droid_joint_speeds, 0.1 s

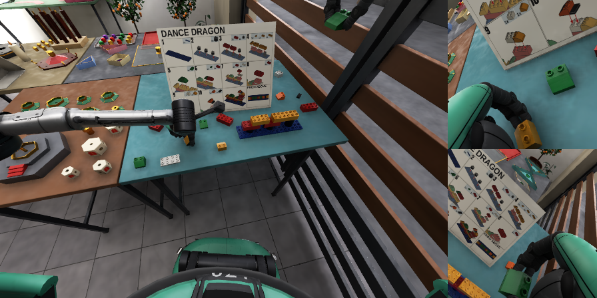R joints 112 55 -66 99 86 -88 25, 544 -201 1132, 0 0 -100, 94 34 0, 26, tips 16 25 124, 23 66 125, 6 66 125, -10 43 56, -22 42 51. L joints 93 45 -100 117 42 -91 110, 502 154 795, -1 0 -100, -84 -55 0, 33, tips 15 -21 124, 24 -69 125, 6 -70 125, -10 -40 66, -22 -39 60. Torso joints 189. Base. Head 3 44. Camera 163 4 1224, 57 4 -82, 5 -100 -1

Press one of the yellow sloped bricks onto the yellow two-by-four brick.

[0.00, 0.00, 0.00, 0.01, 0.00, 0.00, 0.00, 0.89, 0.000, 0.000, 0.000, 0.000, 0.000, 0.000, 0.000, 0.000, 0.000, 0.000, 0.000, 0.000, 0.000, 0.000, 0.000, 0.02, 0.02, 0.02, 0.03, 0.02, -0.02, -0.01, 0.85, 0.000, -0.022, 0.000, 0.000, 0.016, 0.000, 0.000, 0.016, 0.000, 0.000, 0.000, 0.000, 0.000, 0.000, 0.000, 0.000, 0.000, 0.000, 0.00, 0.00, 0.00]
